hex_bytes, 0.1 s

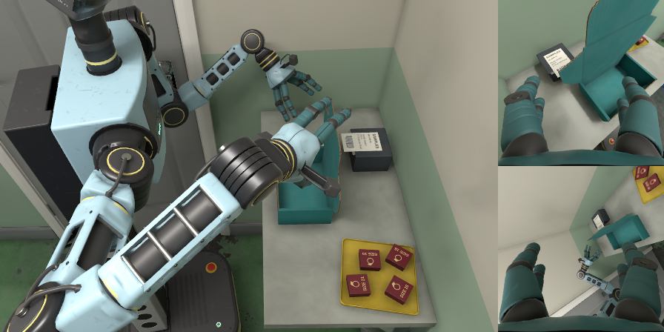R 85 520 473, 49 53 69, -42 84 -35, 112, tips 19 -66 131, 19 66 131, -19 66 131, -19 -66 131. L 112 834 921, 61 64 -45, -59 0 -81, 112, tips 19 66 131, 19 -66 131, -19 -66 131, -19 66 131. Base. Camera 1051, -4 77 64, 100 5 0

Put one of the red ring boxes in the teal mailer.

89A85493C8146DCBA8000800800800800800800800800800800800800800800800800800800000800800800800800800800800800800800800800800800
